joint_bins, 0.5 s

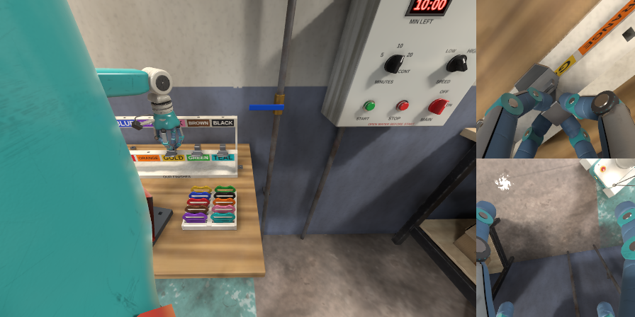R joints 86 42 -48 71 85 -115 -44, 537 -218 520, 0 0 -100, 0 100 0, 126, tips 0 -73 123, 72 0 123, 0 72 123, -72 0 123. L joints -15 57 12 84 58 -82 -50, 246 651 133, 0 2 -100, -83 56 1, 13, tips 0 13 122, 13 0 122, 0 -13 122, -15 0 122. Torso joints 664. Base. Head 55 35. Camera 127 72 456, 47 67 -57, 82 -57 0

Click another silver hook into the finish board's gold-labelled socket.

128 127 128 127 128 128 128 255 128 128 128 128 128 128 128 128 128 128 128 128 131 126 125 123 127 131 126 0 128 128 128 128 128 128 128 128 128 128 128 128 128 128 128 128 128 128
